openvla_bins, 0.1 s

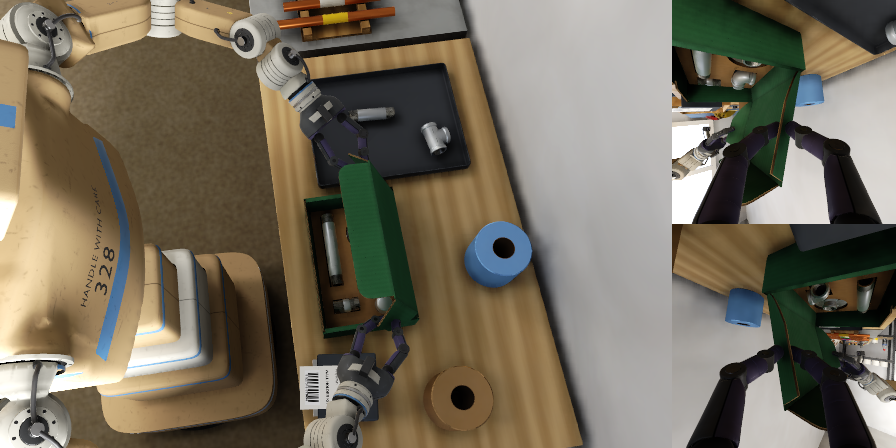R 94 176 1021, 42 -61 67, -90 -38 22, 1, tips 0 -8 147, 0 10 147. L 47 -117 1127, 64 74 19, 72 -67 17, 1, tips 0 9 146, 0 -9 148. Base. Camera 1181, 1 -34 -94

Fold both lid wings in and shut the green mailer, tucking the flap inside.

127 127 129 132 125 135 0 128 134 125 128 123 125 127 130 128 123 123 124 0 128 128 127 128 131 126 128 128 128
